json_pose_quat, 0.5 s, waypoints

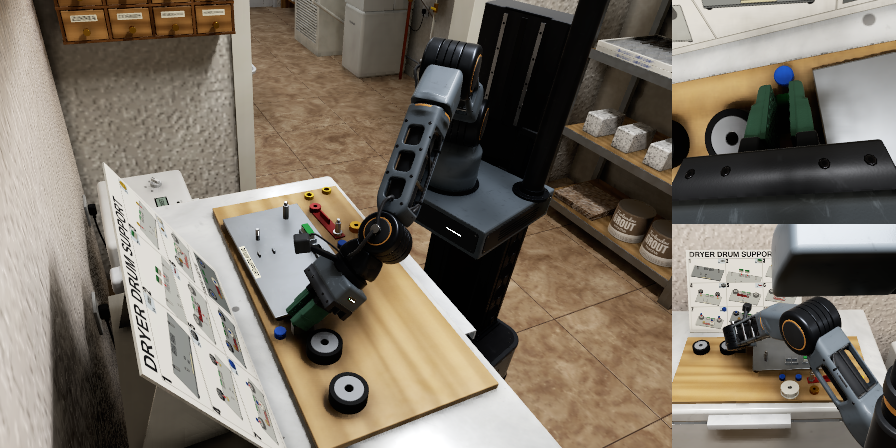R 676 170 46, 71 -24 -66, -32 -95 -1, 13. Camera 1056 629 657, -57 -58 -58, -74 67 6
{"arm": {"position": [0.676, 0.170, 0.046], "rotation": [0.063, 0.898, -0.150, 0.408], "gripper": 0.013}}

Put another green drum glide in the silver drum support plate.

{"arm": {"position": [0.672, 0.167, 0.072], "rotation": [0.022, 0.878, -0.267, 0.398], "gripper": 0.007}}
